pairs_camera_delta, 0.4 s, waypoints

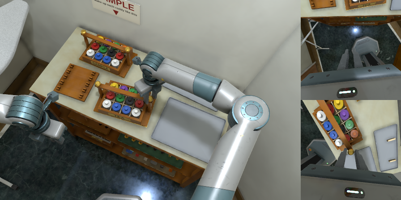R -1 -8 1040, -4 43 90, 82 -51 27, 33. L -330 140 851, -3 43 90, 96 28 -10, 17. Base. Camera 1087, 3 -43 -90

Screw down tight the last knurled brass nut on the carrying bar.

R: position x=+0 y=+0 z=+0 rotation rx=-0.2 ry=+1.5 rz=+3.1 grip=-33 | L: position x=+0 y=+0 z=+0 rotation rx=+0.0 ry=+0.1 rz=+0.0 | base forward=+0 left=+0 turn_left=+0.0
